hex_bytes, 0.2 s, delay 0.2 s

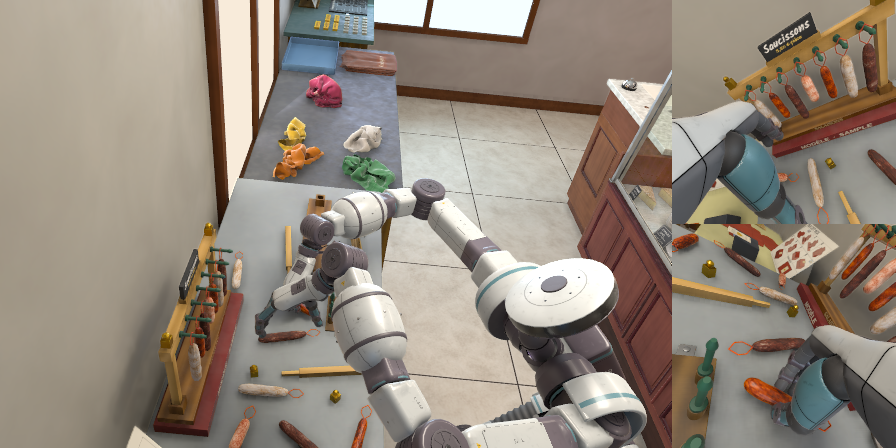R -18 1294 1196, 0 100 0, -54 0 -84, 17, tips 21 36 153, 30 73 155, 6 74 154. L -30 1065 915, 0 100 0, 98 0 19, 119, tips 22 14 152, 30 -130 154, 6 -130 154. Base. Camera 1332, 5 62 78, 100 -8 0

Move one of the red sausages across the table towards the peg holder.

7FF802826800800800FB0800800800800800800800800800800800800800800800000800800800800800800800800800800800800
